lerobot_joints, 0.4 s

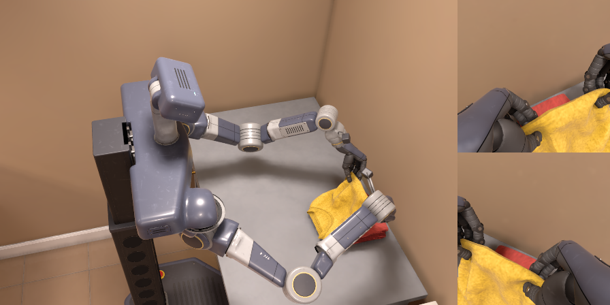R joints 37 78 -67 66 82 -69 27, 634 -149 988, -19 44 -88, 98 12 -15, 2, tips 18 42 123, 21 61 126, 3 58 125, -12 54 122, -27 55 110. L joints 1 63 -28 64 39 -83 36, 633 -22 987, -18 -46 -87, -98 10 15, 3, tips 14 -42 122, 21 -60 125, 3 -61 125, -13 -55 122, -27 -56 109. Torso joints 546. Base. Camera -5 -898 2180, 16 67 -73, 97 -23 0
{"right_j1.pos": 36.9, "right_j2.pos": 77.9, "right_j3.pos": -67.2, "right_j4.pos": 65.9, "right_j5.pos": 82.3, "right_j6.pos": -69.5, "right_j7.pos": 27.1, "right_grip.pos": 2, "right_thumb_x.pos": 18.4, "right_thumb_y.pos": 42.1, "right_thumb_z.pos": 122.7, "right_index_x.pos": 21.0, "right_index_y.pos": 60.7, "right_index_z.pos": 126.0, "right_middle_x.pos": 3.5, "right_middle_y.pos": 58.2, "right_middle_z.pos": 124.8, "right_ring_x.pos": -12.3, "right_ring_y.pos": 54.4, "right_ring_z.pos": 122.1, "right_little_x.pos": -27.5, "right_little_y.pos": 55.0, "right_little_z.pos": 109.5, "left_j1.pos": 1.3, "left_j2.pos": 62.8, "left_j3.pos": -28.4, "left_j4.pos": 64.1, "left_j5.pos": 38.5, "left_j6.pos": -82.9, "left_j7.pos": 35.9, "left_grip.pos": 3, "left_thumb_x.pos": 13.8, "left_thumb_y.pos": -42.0, "left_thumb_z.pos": 122.2, "left_index_x.pos": 20.8, "left_index_y.pos": -59.6, "left_index_z.pos": 125.1, "left_middle_x.pos": 3.2, "left_middle_y.pos": -60.7, "left_middle_z.pos": 125.3, "left_ring_x.pos": -13.1, "left_ring_y.pos": -55.4, "left_ring_z.pos": 122.2, "left_little_x.pos": -27.1, "left_little_y.pos": -55.7, "left_little_z.pos": 109.4, "t1.pos": 546.1, "forward.pos": 0.0, "left.pos": 0.0, "turn_left.pos": 0.0}

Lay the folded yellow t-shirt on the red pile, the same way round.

{"right_j1.pos": 35.5, "right_j2.pos": 78.3, "right_j3.pos": -68.2, "right_j4.pos": 62.6, "right_j5.pos": 83.1, "right_j6.pos": -68.3, "right_j7.pos": 25.4, "right_grip.pos": 0, "right_thumb_x.pos": 18.7, "right_thumb_y.pos": 67.0, "right_thumb_z.pos": 110.2, "right_index_x.pos": 20.0, "right_index_y.pos": 41.0, "right_index_z.pos": 118.1, "right_middle_x.pos": 4.1, "right_middle_y.pos": 50.6, "right_middle_z.pos": 121.2, "right_ring_x.pos": -13.0, "right_ring_y.pos": 54.3, "right_ring_z.pos": 121.2, "right_little_x.pos": -27.4, "right_little_y.pos": 54.9, "right_little_z.pos": 109.5, "left_j1.pos": 0.8, "left_j2.pos": 63.7, "left_j3.pos": -28.5, "left_j4.pos": 60.5, "left_j5.pos": 38.8, "left_j6.pos": -81.2, "left_j7.pos": 33.8, "left_grip.pos": 0, "left_thumb_x.pos": 18.7, "left_thumb_y.pos": -66.1, "left_thumb_z.pos": 110.2, "left_index_x.pos": 20.1, "left_index_y.pos": -43.5, "left_index_z.pos": 118.9, "left_middle_x.pos": 3.9, "left_middle_y.pos": -51.1, "left_middle_z.pos": 121.2, "left_ring_x.pos": -12.7, "left_ring_y.pos": -54.8, "left_ring_z.pos": 121.2, "left_little_x.pos": -27.1, "left_little_y.pos": -55.7, "left_little_z.pos": 109.4, "t1.pos": 546.6, "forward.pos": 0.0, "left.pos": 0.1, "turn_left.pos": 0.0}
